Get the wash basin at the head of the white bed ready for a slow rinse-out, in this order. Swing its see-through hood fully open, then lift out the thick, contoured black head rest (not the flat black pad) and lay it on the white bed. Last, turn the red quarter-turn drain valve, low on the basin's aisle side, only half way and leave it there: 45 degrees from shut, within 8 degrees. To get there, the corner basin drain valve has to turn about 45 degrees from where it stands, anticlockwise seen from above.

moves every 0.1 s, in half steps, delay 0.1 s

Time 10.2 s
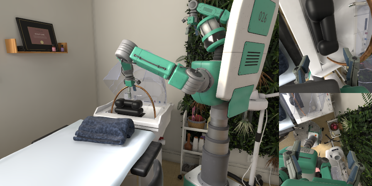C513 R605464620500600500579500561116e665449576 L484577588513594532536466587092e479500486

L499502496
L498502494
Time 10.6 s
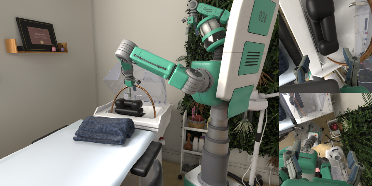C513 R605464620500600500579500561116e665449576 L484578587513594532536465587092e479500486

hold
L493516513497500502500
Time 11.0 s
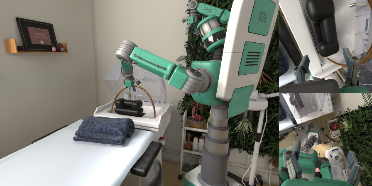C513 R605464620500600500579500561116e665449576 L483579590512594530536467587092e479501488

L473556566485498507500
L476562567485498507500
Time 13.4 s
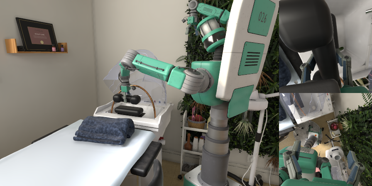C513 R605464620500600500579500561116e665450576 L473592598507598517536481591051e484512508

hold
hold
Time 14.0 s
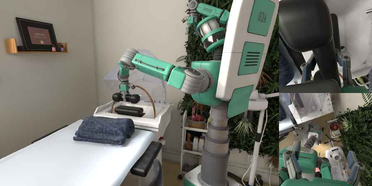C513 R605464620500600500579500561116e665450576 L472591597507598517536482591049e483510505

R491534492500512500500 L487496460
R483560488501522502484 L478494431
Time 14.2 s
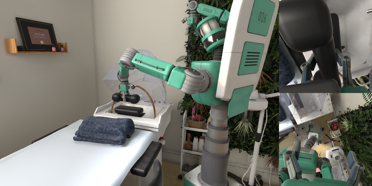C513 R604466620500600500580500559116e665449576 L471591595507598517536482591049e483510504

R477582483500532503500e540504522 L470492405e481480446
R473594481500536503481e542508538 L466492390e479482433
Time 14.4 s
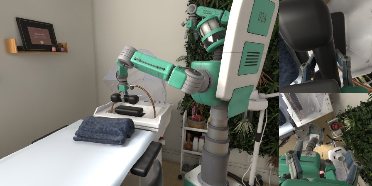C513 R602474619500600500586500551102e667449574 L469590587506598517537482591049e481508498

R472598483501538502500e536510540 L465494388e484482429
R473598485501538502489e526510533 L465496388e488484431
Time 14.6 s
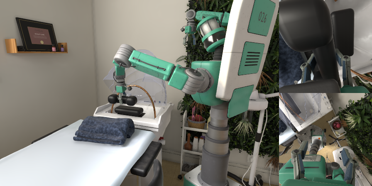C513 R599484618499600500592501539091e670449575 L465589575507598518536481591049e477506487

R473598485500538503500e518508529 L465496388e492488430
R475598484500536503489e516514543 L465496388e494492429
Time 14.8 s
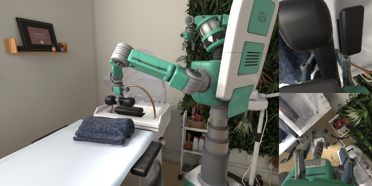C513 R596495616499600500597501525080e671449576 L462589564507598518536481591049e475505476

R475598484500536503500e517522562 L465498388e498496428
R473600485500538503489e517528575 L465500388e500502427
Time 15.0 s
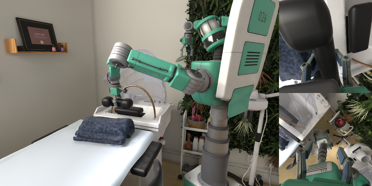C513 R594505615498600500599502512070e671450578 L459589552507598518536481591049e473505465

R473598485500538503500e506526564 L466500390e504506426
R473600485501538504489e492516539 L465500388e506512425
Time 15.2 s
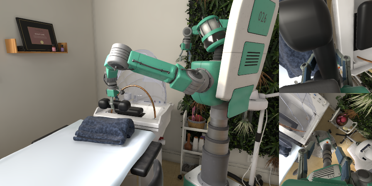C513 R591516614497600500600503498060e671452584 L455589540507598518536481591049e473507454

R473602481499536506500e481510522 L464498387e510518424
R475602477498534507488e476510518 L462498388e513526425
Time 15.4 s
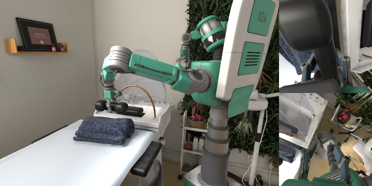C513 R588527612496600501599504484050e668453586 L452589529507598518537481591049e474510443

R477604477496534508500e475512519 L462500388e517536427
R479604476496532511489e474514522 L462500388e520550427
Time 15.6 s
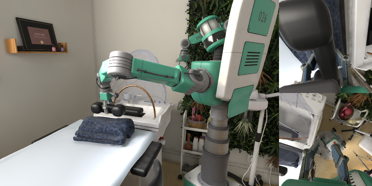C513 R585538610494600500596506472039e664453586 L448589517507598518537481591049e476516432

R481604472497528512500e474516525 L462498388e522568430
R483604468495526514489 L465498388498502501500e525590438
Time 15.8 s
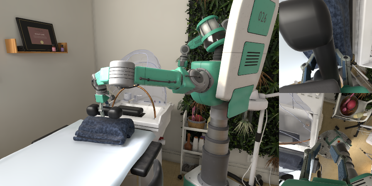C513 R583550607490600500591509460029e659454586 L445589506507598518537481591048e479524422

R484602467493524518500 L465500388e528594451
R485604464492522519490 L464500387e529572462
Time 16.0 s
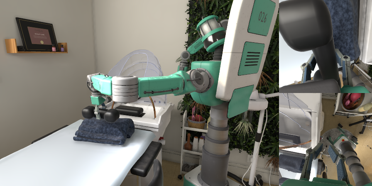C513 R582561604485599499587512452018e654455586 L441589494507598518538481591049e482537413

R485602464493520520500 L465498386e528542468
R486602463493520520491 L465500386
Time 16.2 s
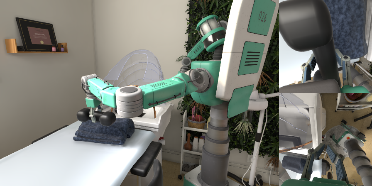C513 R580572600478598497581516444008e648457588 L438589483507598518537481591049e487548408

R485598461493522523500 L462498388
R485592464491526524500 L462506388497500500500
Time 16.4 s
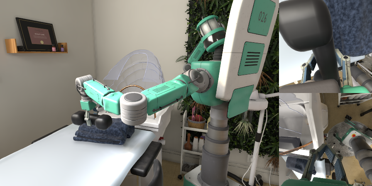C513 R579583597471596496576521438000e641460589 L434589471507598518538481591049e491554404

R484580467491526524500 L464516391
R486570468492526526500 L468536399e517500482
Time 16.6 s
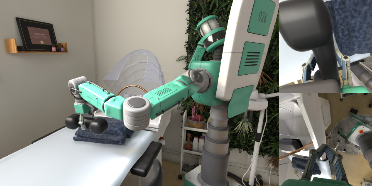C513 R577593593462593496567524430000e633465590 L431590459507598518538481591049e494557402

R486564468491526527500 L470558412
R487562470491526527500 L475580428
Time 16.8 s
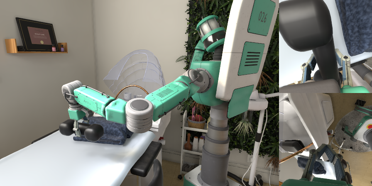C513 R576600590453588497557528423000e627470592 L428595449507598517538481591049e496559400

R487562473491528524500e465584562 L480596445
R485562471491528524500e465594562 L484598459
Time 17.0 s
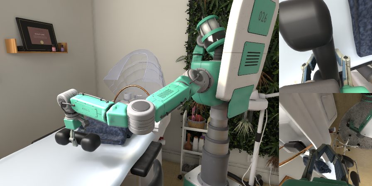C513 R575607587445584499547530417000e621478597 L426604443507598517537481591049e498560399

R487562470491526527500e470606566 L487594467
R489556473491524524500 L490578477
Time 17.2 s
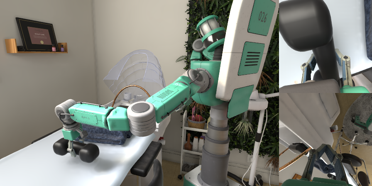C513 R573613584438578502535530411000e615487600 L424615439507598517538482591049e499561399

R491544479493520518500 L494558489
R493528485497512512500 L495532496
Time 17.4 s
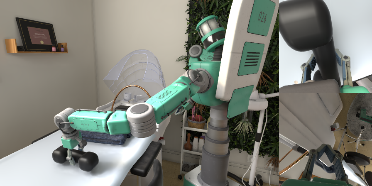C513 R572619581432573505525529408000e611498605 L424623437507598517537482591049e499563399

L498516497
R495504496 L498514497
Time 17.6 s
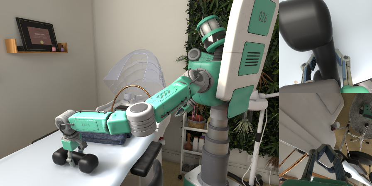C513 R572622580430571507521529407000e609505607 L424624437506599515537484591049e498562400

R495500496500500500500
hold
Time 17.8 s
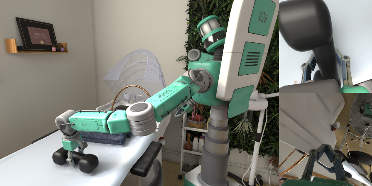C513 R572622580429570507521529407000e608506607 L424624437506599515537484591048e498562400

R495508494500504503500 L498514497504500499540
R493522488496510508500 L498514497504500499540
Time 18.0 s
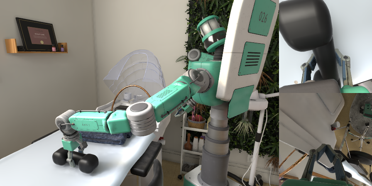C513 R572622580429570507520529407000e608506607 L424624437506599515537484591048e498562400

R490538480494516515500 L498514497505500496540
R486552475493520520500e496606534 L498512497505500496540
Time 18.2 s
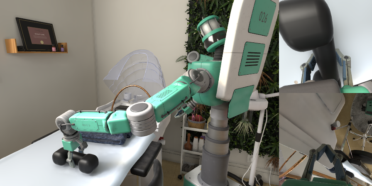C513 R571625579427568509515528405000e607510608 L424625437506599515537484591060e498562400

R484560472493524523500e493626520
R484562472491526524500e498630514
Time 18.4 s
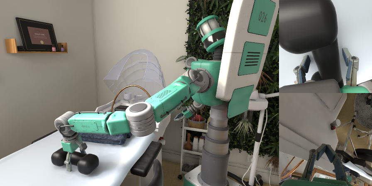C513 R569630576423562513505526404000e605521610 L424626437507598516537483591089e498562400

R478562471491526524500e505628506 L498494497
R474562472491526524500e508622497 L496474495e508494494
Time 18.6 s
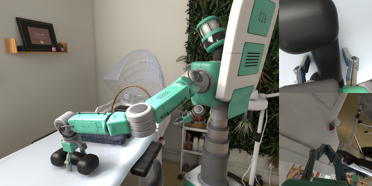C513 R567637573419556518493522403000e604535610 L424625437507598517537482591089e498563400

R468564472491526524500e509616486 L496450491e507492492
R462564471489526526500e515616481 L496432485e506490491
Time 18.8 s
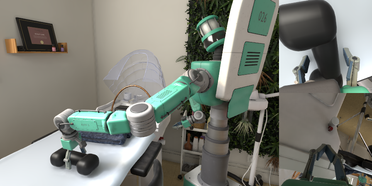C513 R564644571416549525482518403000e604549609 L424621436507598517537482591092e498562399

R460562470489526526500e532620483 L500422490
R458564472491526524500e535616473 L509420496
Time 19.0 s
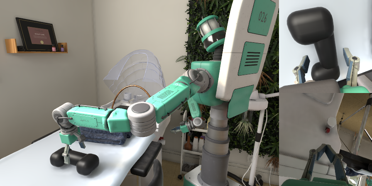C513 R560650568415542531471512405000e604562605 L423613435507598517537482591092e499562399

R463558475493524520500 L518418501
R469546479493518518500e521570469 L525422506
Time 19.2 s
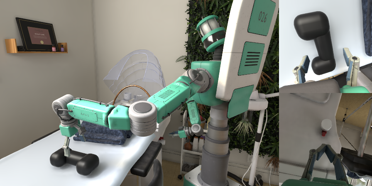C513 R556657565415536539461506408000e608575602 L425604435507598517537482591092e500561398

R478528484494510512500e522546486 L526432508e506484488
R491514494498504504500 L523448507e503472488
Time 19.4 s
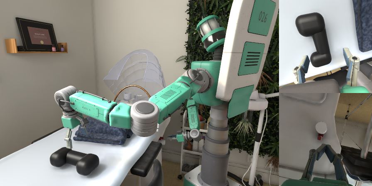C513 R553661563416532543455501411000e609583596 L428595436506598517537482591092e501560397

L515466506e501476492
L504488502e499488498
